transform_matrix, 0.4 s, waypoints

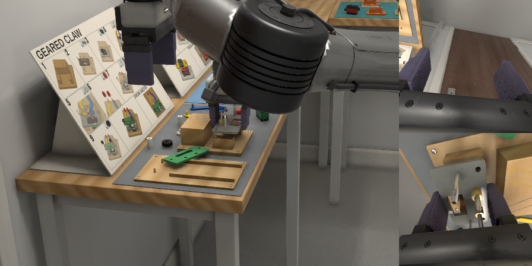R 491 -142 56, 0 0 -100, 100 0 0, 57. L 499 292 315, 0 0 -100, 0 100 0, 94. Camera 148 1203 605, 27 -88 -38, -96 -28 -4
right matrix: 0.003 1.000 0.002 0.491 1.000 -0.003 0.004 -0.142 0.004 0.002 -1.000 0.056; gripper: 0.057
left matrix: -1.000 -0.001 0.000 0.499 -0.001 1.000 -0.001 0.292 0.000 -0.001 -1.000 0.315; gripper: 0.094

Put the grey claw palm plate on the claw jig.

right matrix: 0.003 1.000 0.008 0.492 1.000 -0.003 -0.003 -0.142 -0.003 0.008 -1.000 0.052; gripper: 0.048
